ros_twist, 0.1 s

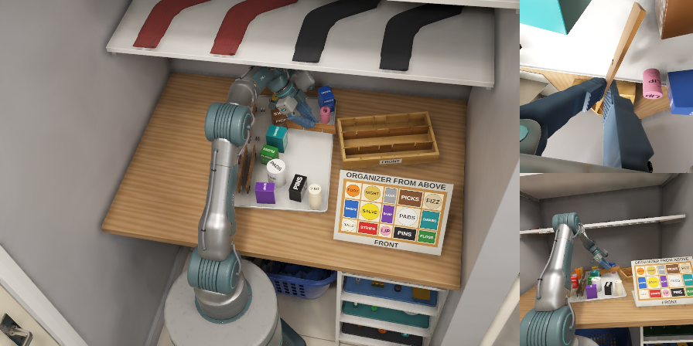R 632 -129 78, -8 -59 -81, 99 -12 -1, 3. Base. Camera -626 -467 1526, 56 25 -79, 29 -95 -9

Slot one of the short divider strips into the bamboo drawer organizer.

twist: {linear: {x: -0.022, y: -0.181, z: 0.019}, angular: {x: 0.17, y: 0.07, z: -1.44}}
gripper: {position: 0.000}
cmd_vel: {linear: {x: 0.000, y: 0.000}, angular: {z: 0.00}}
